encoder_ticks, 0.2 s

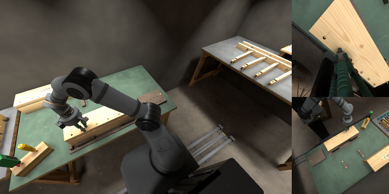R joints -1 -52 46 88 -14 53 -51, 470 343 155, 0 0 -100, 100 1 0, 20. Torso joints 859. Base. Camera 7 133 866, 55 -30 -78, -48 -88 0
2031,1457,2575,3051,1885,2653,1469,20,859,0,0,2048

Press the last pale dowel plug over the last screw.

2030,1459,2569,3050,1883,2661,1467,19,859,0,0,2048
